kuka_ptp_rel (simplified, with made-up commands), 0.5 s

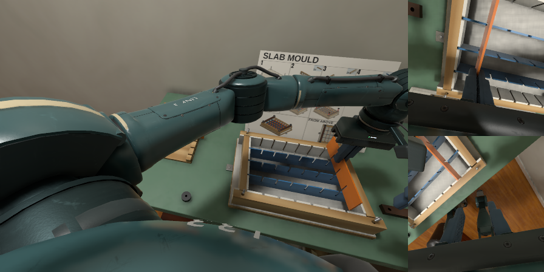R joints 100 42 -85 115 -78 98 -107, 391 -146 210, 0 0 -100, 0 -100 0, 41. L joints 83 -6 -80 50 78 -94 82, 547 -52 108, 0 0 -100, -46 89 0, 2. Torso joints 416. Base. Head 40 46. Camera 91 52 485, 53 45 -72, 64 -77 0

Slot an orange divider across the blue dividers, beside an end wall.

R: PTP_REL {A1 -0.01, A2 -0.01, A3 -0.01, A4 -0.05, A5 0.00, A6 0.00, A7 -0.04}
L: PTP_REL {A1 -0.70, A2 0.03, A3 -0.24, A4 0.07, A5 -0.40, A6 0.56, A7 0.04}
L: GRIP(0.0)
